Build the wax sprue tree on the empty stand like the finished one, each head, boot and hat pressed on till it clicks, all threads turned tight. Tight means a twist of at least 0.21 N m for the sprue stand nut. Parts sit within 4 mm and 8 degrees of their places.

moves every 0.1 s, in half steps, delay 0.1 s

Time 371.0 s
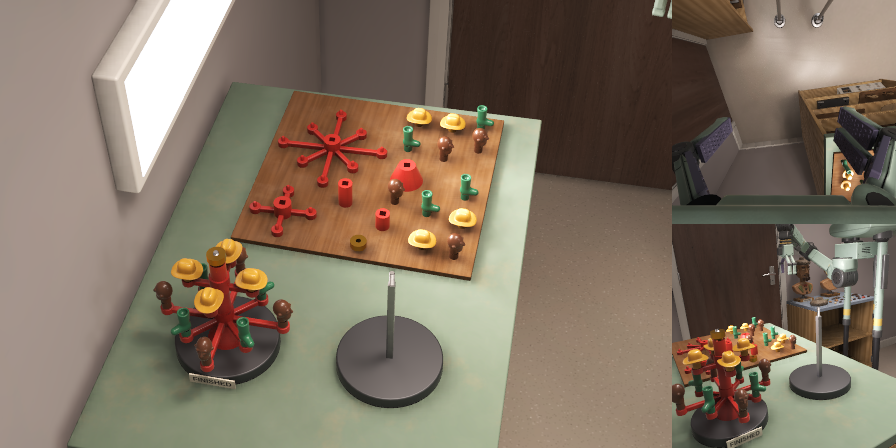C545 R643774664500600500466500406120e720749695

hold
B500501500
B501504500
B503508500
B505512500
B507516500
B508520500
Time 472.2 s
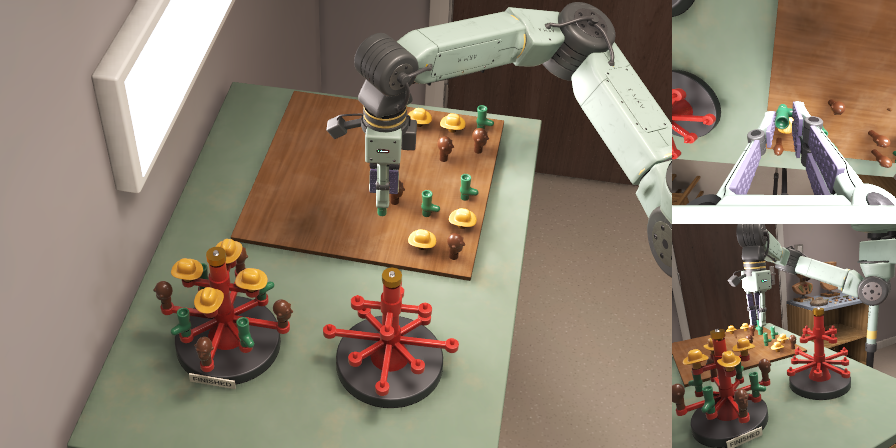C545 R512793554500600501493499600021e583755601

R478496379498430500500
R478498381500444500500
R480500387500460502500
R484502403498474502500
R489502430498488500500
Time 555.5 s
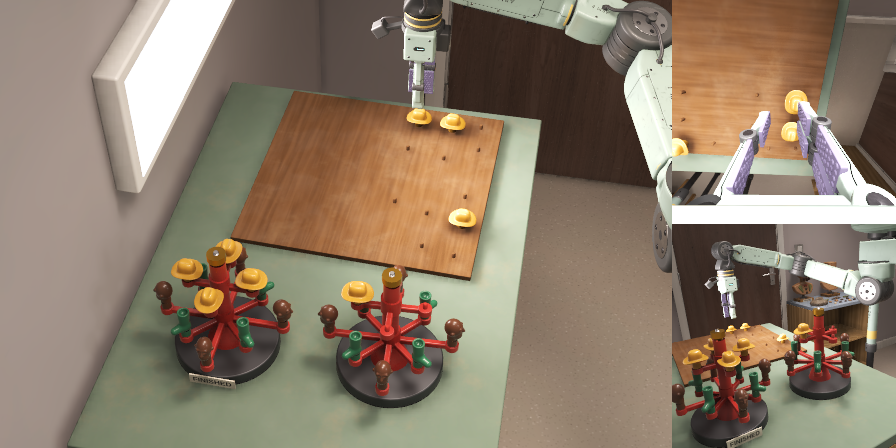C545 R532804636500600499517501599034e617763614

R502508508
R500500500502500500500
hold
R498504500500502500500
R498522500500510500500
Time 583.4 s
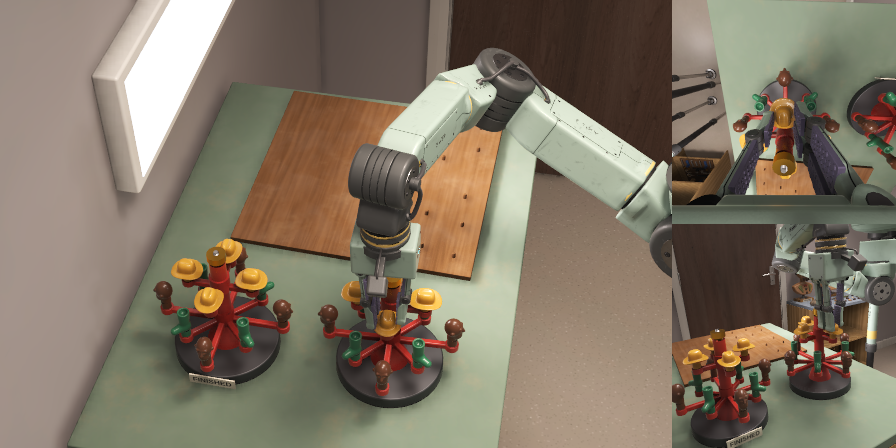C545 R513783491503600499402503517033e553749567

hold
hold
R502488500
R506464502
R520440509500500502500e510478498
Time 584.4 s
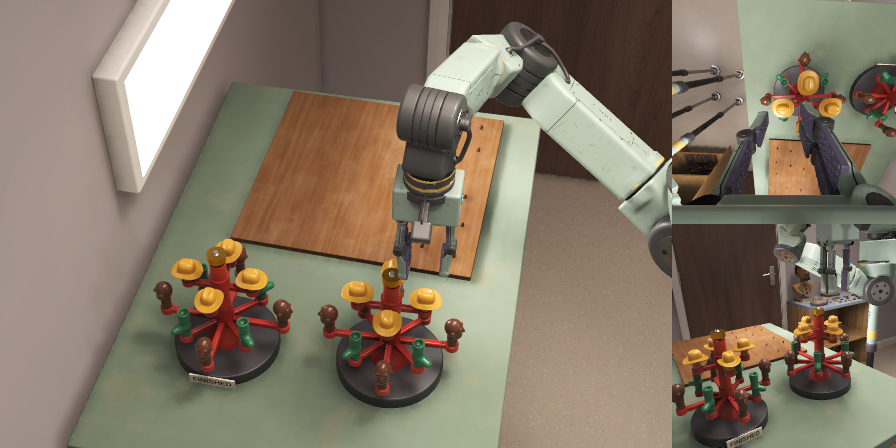C545 R530763499500600500401500517039e563740574

R585502541502500500500
R567512534
R541512520
R518508509
R504504502
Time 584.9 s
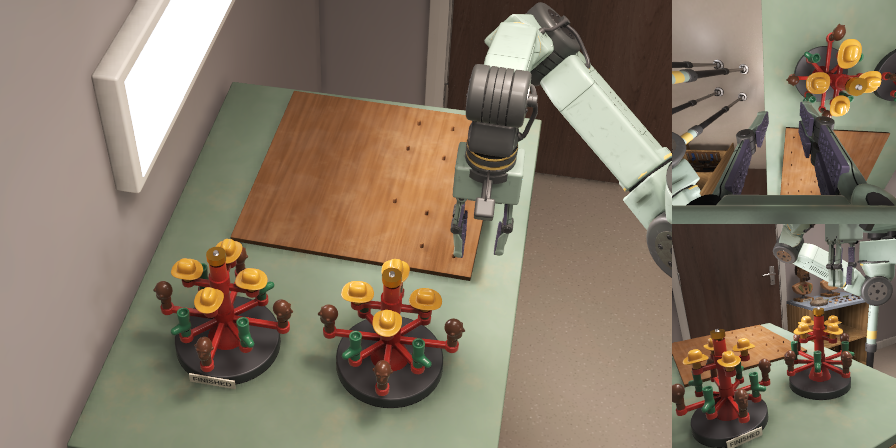C545 R545764506499600500401499517039e571741584

hold
hold
hold
hold
hold
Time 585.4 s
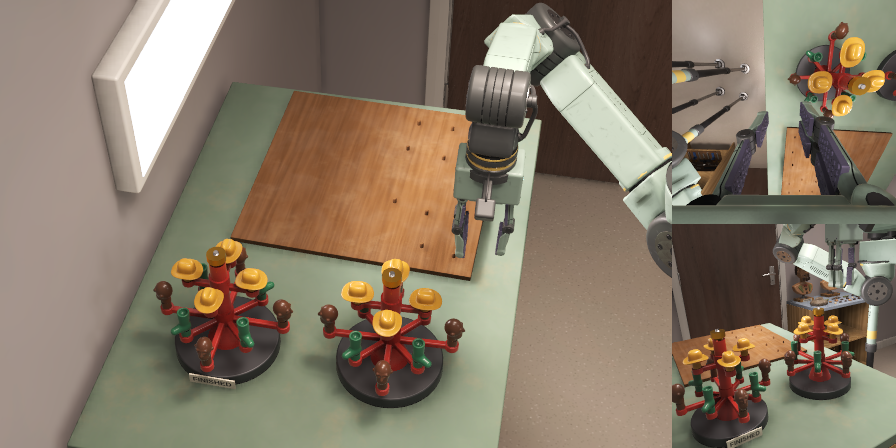C545 R545764506500600500401500517039e571741584

hold
hold
hold
hold
hold
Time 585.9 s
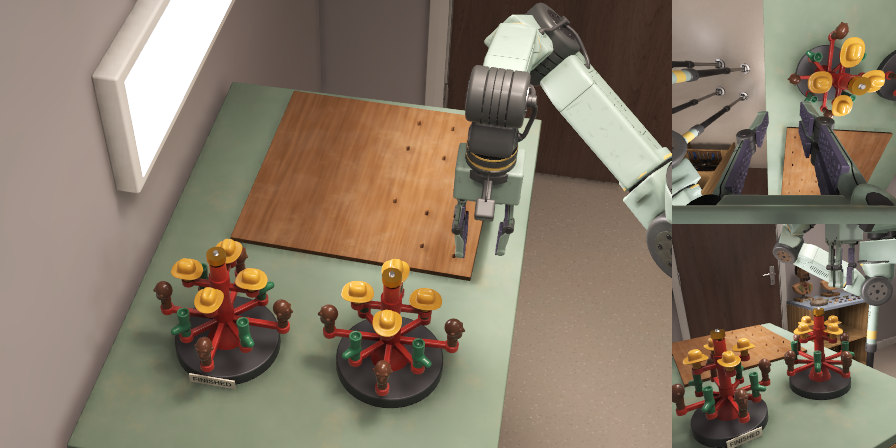C545 R545764506500600500401500517039e571741584

done
